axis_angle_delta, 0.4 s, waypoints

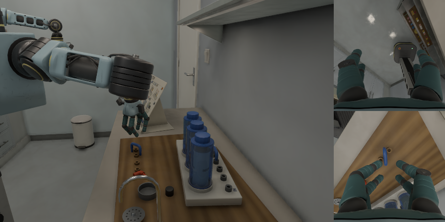R 361 -297 118, 13 -1 -99, 99 -7 13, 27, tips 19 -22 132, 19 22 131, -19 22 131, -19 -22 131. L 448 319 325, 0 0 -100, 0 -100 0, 112, tips 19 66 131, 19 -66 131, -19 -66 131, -19 66 131. Base. Camera -249 -842 470, 79 52 -32, 55 -84 0

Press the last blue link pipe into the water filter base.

right position: -0.2 0.9 -2.5; rotation: 0.24 -0.43 0.87 1.3; gripper: 2.8; thumb: 0.0 0.0 0.0; index: 0.0 0.0 0.0; middle: 0.0 0.0 0.0; ring: 0.0 0.1 0.0
left position: -0.1 0.0 0.0; rotation: -0.88 -0.47 0.03 0.1
base: 0.0 0.0 0.0
